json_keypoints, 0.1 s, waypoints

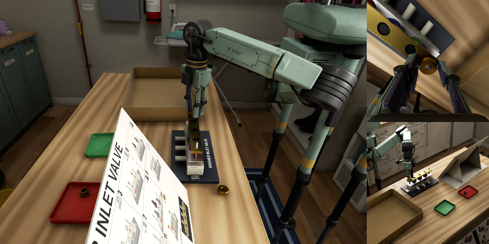R 573 139 1006, 0 0 -100, 64 -76 -1, 36. Base. Camera 638 844 1383, -4 -85 -52, -100 2 4
{"arm": {"points": [573.3, 138.7, 1125.7, 554.7, 160.6, 1005.8, 590.9, 117.7, 1005.5]}, "base": [0.0, 0.0, 0.000]}

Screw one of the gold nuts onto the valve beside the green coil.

{"arm": {"points": [574.3, 139.3, 1125.4, 546.4, 144.1, 1005.5, 601.7, 134.4, 1005.4]}, "base": [-0.2, 0.1, 0.000]}
